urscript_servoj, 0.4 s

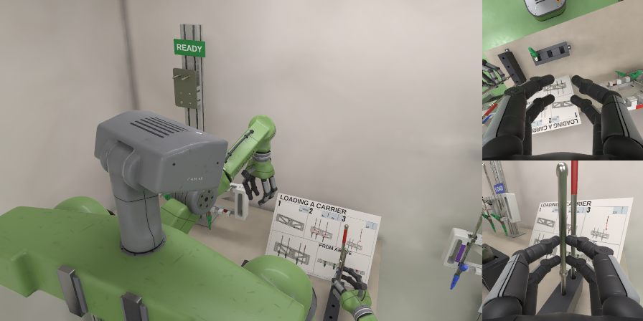R joints 32 3 22 63 112 -76 19, 650 -287 178, 85 53 0, 53 -85 0, 5, tips 19 -10 146, 18 12 147, -18 11 146, -18 -10 146. L joints -17 68 46 1 64 -153 -27, 647 26 412, 0 0 -100, 31 95 0, 26, tips 18 21 147, 18 -21 147, -18 -21 147, -18 21 147. Torso joints 805. Base. Camera -279 -293 1056, 82 34 -46, 40 -92 2
servoj([0.5589, 0.0588, 0.3803, 1.0963, 1.9626, -1.3188, 0.3252]) # right
rq_move(244) # right
set_thumb([0.019, -0.010, 0.146]) # right
set_index([0.018, 0.012, 0.147]) # right
set_middle([-0.018, 0.011, 0.146]) # right
set_ring([-0.018, -0.010, 0.146]) # right
servoj([-0.2935, 1.1917, 0.7977, 0.0150, 1.1154, -2.6628, -0.4753]) # left
rq_move(203) # left
set_thumb([0.018, 0.021, 0.147]) # left
set_index([0.018, -0.021, 0.147]) # left
set_middle([-0.018, -0.021, 0.147]) # left
set_ring([-0.018, 0.021, 0.147]) # left
set_torso([0.805])
set_base([0.000, 0.000, 0.0000])

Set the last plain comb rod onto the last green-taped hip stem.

servoj([0.5587, -0.0059, 0.4970, 1.2191, 1.8789, -1.3229, 0.5186]) # right
rq_move(255) # right
set_thumb([0.019, 0.003, 0.140]) # right
set_index([0.018, -0.010, 0.136]) # right
set_middle([-0.018, -0.008, 0.137]) # right
set_ring([-0.018, 0.009, 0.137]) # right
servoj([-0.2934, 1.1907, 0.7995, 0.0144, 1.1158, -2.6632, -0.4751]) # left
set_index([0.018, -0.022, 0.147]) # left
set_middle([-0.018, -0.022, 0.147]) # left
set_base([0.000, 0.000, 0.0001])
